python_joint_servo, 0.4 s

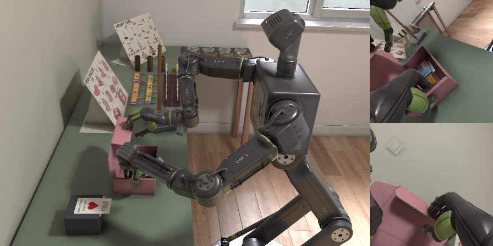R joints 89 19 -112 112 0 -95 111, 554 -21 985, 71 -3 -71, 71 -3 71, 30, tips 15 25 124, 22 70 125, 4 70 125, -12 69 122, -27 71 109. L joints 58 30 -59 72 92 -73 -66, 530 107 836, 6 -1 -100, 8 100 0, 4, tips 16 -39 123, 19 -58 125, 4 -58 124, -13 -57 121, -28 -56 109. Torso joints 407. Base. Camera 379 1283 1755, -1 -87 -49, -100 -1 4
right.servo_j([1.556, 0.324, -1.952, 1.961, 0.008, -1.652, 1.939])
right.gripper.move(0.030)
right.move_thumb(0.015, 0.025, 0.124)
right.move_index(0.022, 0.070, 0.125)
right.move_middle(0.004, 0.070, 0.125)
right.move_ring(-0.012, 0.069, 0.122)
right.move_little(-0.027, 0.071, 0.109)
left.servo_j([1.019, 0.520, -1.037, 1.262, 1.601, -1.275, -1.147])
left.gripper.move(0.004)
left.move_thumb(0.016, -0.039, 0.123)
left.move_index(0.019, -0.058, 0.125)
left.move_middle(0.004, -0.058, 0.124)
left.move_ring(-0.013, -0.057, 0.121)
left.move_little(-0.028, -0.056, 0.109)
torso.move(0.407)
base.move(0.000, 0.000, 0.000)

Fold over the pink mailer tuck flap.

right.servo_j([1.712, 0.382, -1.728, 1.998, 0.473, -1.579, 1.732])
right.gripper.move(0.020)
right.move_thumb(0.016, 0.034, 0.123)
right.move_index(0.021, 0.068, 0.125)
right.move_middle(0.004, 0.069, 0.125)
right.move_ring(-0.013, 0.069, 0.122)
right.move_little(-0.027, 0.070, 0.109)
left.servo_j([1.042, 0.529, -1.017, 1.299, 1.600, -1.308, -1.102])
left.gripper.move(0.026)
left.move_thumb(0.016, -0.026, 0.124)
left.move_index(0.021, -0.070, 0.125)
left.move_middle(0.004, -0.069, 0.125)
left.move_ring(-0.013, -0.068, 0.121)
left.move_little(-0.028, -0.068, 0.110)
